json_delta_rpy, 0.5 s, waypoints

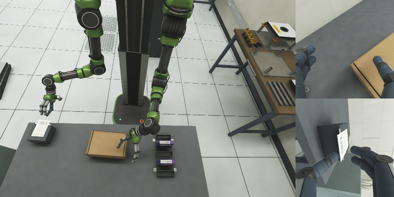R 431 -562 959, 97 -1 -23, 23 0 97, 23, tips 0 -21 145, 12 20 146, -12 20 147. L 663 30 1033, 74 -35 -57, -58 -77 -28, 115, tips 0 66 145, 12 -65 147, -12 -66 147. Base. Camera 808 79 1930, -51 6 -86, -5 99 10

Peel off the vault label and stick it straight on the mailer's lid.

{"right": {"position": {"x": 41.5, "y": -1.6, "z": -22.6}, "rotation": {"roll": 0.0, "pitch": -3.1, "yaw": 0.3}, "thumb": {"thumb_x": 0.0, "thumb_y": -0.1, "thumb_z": 0.2}, "index": {"index_x": 0.0, "index_y": 0.4, "index_z": 0.4}, "middle": {"middle_x": 0.0, "middle_y": 0.4, "middle_z": 0.1}}, "left": {"position": {"x": 0.2, "y": -0.4, "z": -0.1}, "thumb": {"thumb_x": 0.0, "thumb_y": 0.1, "thumb_z": 0.0}, "index": {"index_x": 0.0, "index_y": -0.6, "index_z": 0.4}, "middle": {"middle_x": 0.0, "middle_y": 0.4, "middle_z": 0.1}}, "base": {"forward": 0.0, "left": -0.2, "turn_left": 0.0}}
